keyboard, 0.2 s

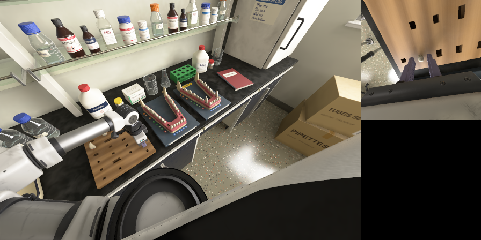R -198 567 289, 0 100 0, -61 0 80, 30. Base. Camera 610, 0 79 61, 100 0 0

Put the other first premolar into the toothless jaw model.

> f4 k1
